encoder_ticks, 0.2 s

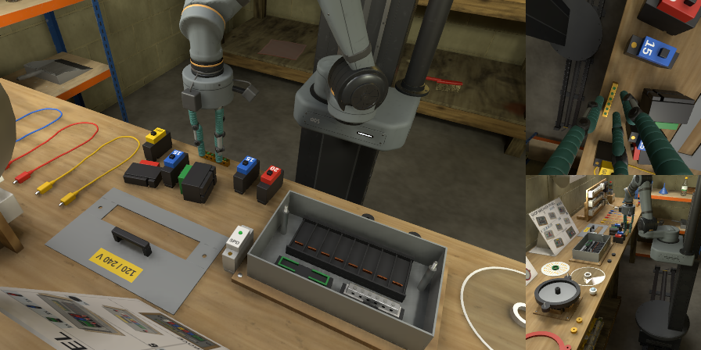R joints -26 82 16 115 -15 57 -41, 376 -194 878, 0 0 -100, 50 87 0, 39. Torso joints 659. Camera 933 198 1401, -68 -32 -66, -45 89 3
1758,2980,2235,3356,1878,2691,1577,39,659

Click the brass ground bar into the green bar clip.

1757,2985,2254,3360,1886,2664,1589,39,659
